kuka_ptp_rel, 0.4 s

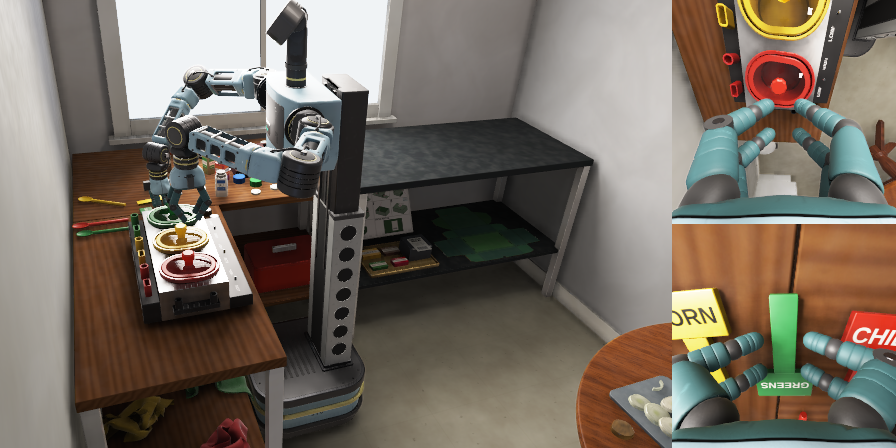R joints 85 49 -124 94 -97 54 132, 449 -265 1, -1 -1 -100, -12 99 0, 34, tips 19 -25 109, 19 25 110, -19 25 109, -19 -25 109. L joints 98 70 -88 117 -83 97 -129, 419 281 278, 0 0 -100, -100 -6 0, 20, tips 19 18 131, 19 -18 131, -19 -18 131, -19 18 131. Torso joints 751. Base. Camera 576 1622 1013, -34 -80 -49, -93 35 6

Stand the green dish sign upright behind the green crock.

R: PTP_REL {A1 -1.02, A2 -0.73, A3 0.13, A4 -1.21, A5 -0.03, A6 -0.62, A7 -0.21}
R: GRIP(34.1)
L: PTP_REL {A1 -0.04, A2 -0.23, A3 -0.04, A4 -0.29, A5 -0.03, A6 -0.01, A7 -0.06}
L: GRIP(19.4)
